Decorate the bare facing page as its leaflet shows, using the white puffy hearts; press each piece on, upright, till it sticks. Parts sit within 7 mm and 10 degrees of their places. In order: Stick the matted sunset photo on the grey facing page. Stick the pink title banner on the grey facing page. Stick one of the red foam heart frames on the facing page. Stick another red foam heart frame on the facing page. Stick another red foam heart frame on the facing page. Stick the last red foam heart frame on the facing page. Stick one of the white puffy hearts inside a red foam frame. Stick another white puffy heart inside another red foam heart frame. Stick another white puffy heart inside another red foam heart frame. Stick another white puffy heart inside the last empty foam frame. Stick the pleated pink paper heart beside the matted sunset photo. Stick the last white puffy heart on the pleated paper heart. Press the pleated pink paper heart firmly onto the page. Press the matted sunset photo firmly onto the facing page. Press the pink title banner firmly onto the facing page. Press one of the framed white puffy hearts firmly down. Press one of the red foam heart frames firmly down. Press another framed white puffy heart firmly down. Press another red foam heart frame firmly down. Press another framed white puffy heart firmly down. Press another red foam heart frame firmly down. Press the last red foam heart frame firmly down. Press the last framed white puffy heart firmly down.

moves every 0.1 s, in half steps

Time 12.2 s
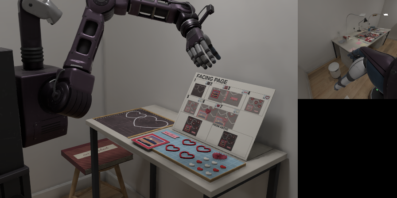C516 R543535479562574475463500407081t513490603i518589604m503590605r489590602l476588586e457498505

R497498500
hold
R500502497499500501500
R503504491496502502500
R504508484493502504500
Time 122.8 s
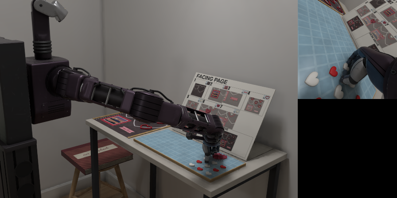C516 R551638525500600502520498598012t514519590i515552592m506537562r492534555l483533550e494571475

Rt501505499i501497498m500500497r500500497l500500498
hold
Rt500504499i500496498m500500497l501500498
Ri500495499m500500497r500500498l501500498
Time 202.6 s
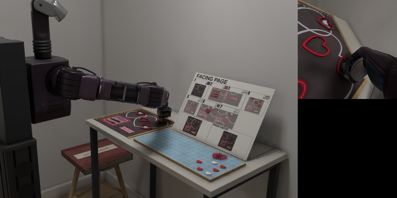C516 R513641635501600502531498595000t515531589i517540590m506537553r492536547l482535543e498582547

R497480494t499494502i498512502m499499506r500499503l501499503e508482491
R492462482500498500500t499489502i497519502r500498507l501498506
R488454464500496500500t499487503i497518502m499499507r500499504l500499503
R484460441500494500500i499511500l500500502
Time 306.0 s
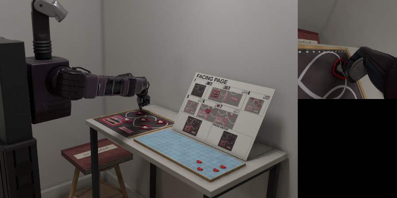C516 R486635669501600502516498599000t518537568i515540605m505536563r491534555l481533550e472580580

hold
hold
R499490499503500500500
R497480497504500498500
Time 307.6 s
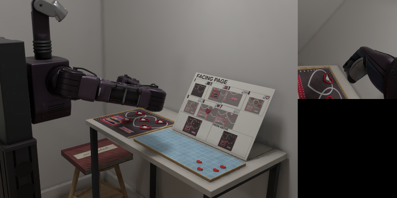C516 R474602642515579560518438576000t518537568i515540605m505536563r491534555l481533550e500584542

R463468426524504495500e507530449
R466476434518502495500e505524457
R478486460511502497500
hold
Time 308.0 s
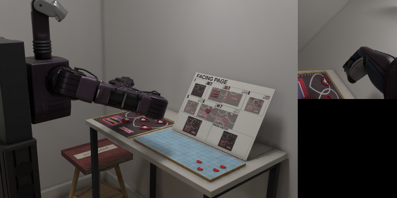C516 R469598631518571569518429568000t518537568i515540605m505536563r491534555l481533550e501589534

R497502500500500500500
hold
hold
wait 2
R497502503
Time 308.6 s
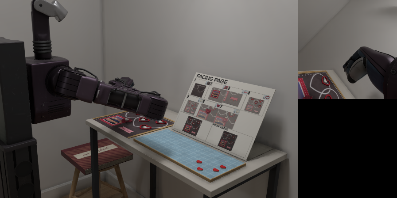C516 R469598631518570569518429568000t518537568i515540605m505536563r491534555l481533550e501589533

hold
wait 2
Rt500500502i500503501
Rt499499514i499515503m500501509r500499504l501499501
Rt497484532i500530503m499511528r500501522l501497512
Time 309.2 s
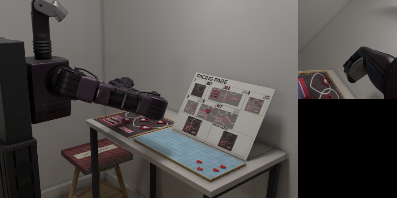C516 R468598631518571569518429568000t517537575i514547607m505536567r491533557l481532551e501589534

Rt496465534i502537500m498537540r498524543l499508533
Rt496455523i503536498m499549533r498548543l495535540
Rt498465507i503523497m499544516r498550526l494553525
Rt499483499m500519502r500537505l496547505
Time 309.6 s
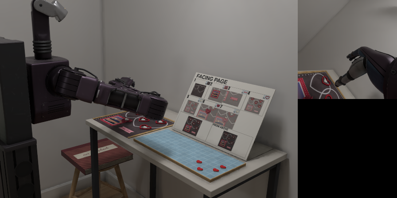C516 R468598631518571569518429568078t513493604i517583606m503585606r489578604l477570592e501589534

Rt500494498i501508498m500509499l500524496
Rr500508498l501509497
Rl501503498
Rl500503498
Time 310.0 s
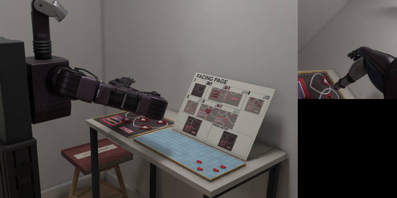C516 R468598631518571569518429568081t513490603i517588605m503589605r489590602l477585587e501589534

hold
hold
hold
hold
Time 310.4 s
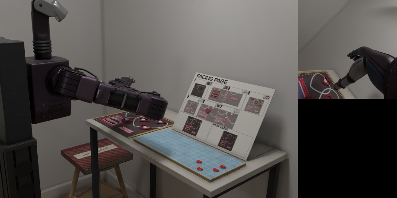C516 R468598631518571569518429568081t513490603i517588605m503590605r489590602l477585587e501589534

hold
hold
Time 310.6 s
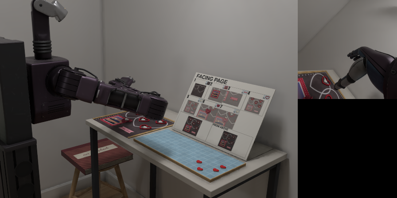C516 R468598631518571569518429568081t513490603i517588605m503590605r489590602l477585587e501589534

hold
hold
hold
hold
hold
hold
hold
hold
Rl499502499
done
